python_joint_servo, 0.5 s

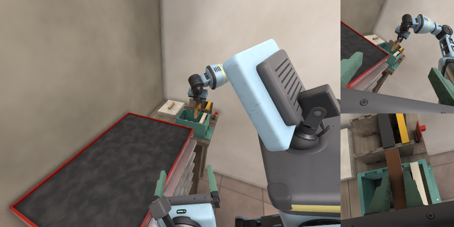R joints -5 127 31 102 -91 96 126, 477 -506 1038, -5 -57 -82, -100 9 0, 21. L joints 72 72 -18 131 -42 41 -19, 402 171 1183, 22 -97 -7, -93 -23 28, 110. Torso joints 379. Base. Camera 352 419 1523, 28 -80 -53, -95 -33 -2
right.servo_j([-0.095, 2.213, 0.542, 1.778, -1.585, 1.681, 2.202])
right.gripper.move(0.021)
left.servo_j([1.261, 1.257, -0.318, 2.278, -0.728, 0.708, -0.336])
left.gripper.move(0.110)
torso.move(0.379)
base.move(0.000, 0.000, 0.000)

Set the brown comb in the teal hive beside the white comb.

right.servo_j([-0.136, 2.207, 0.527, 1.797, -1.607, 1.638, 2.239])
right.gripper.move(0.000)
left.servo_j([1.262, 1.257, -0.319, 2.277, -0.729, 0.708, -0.335])
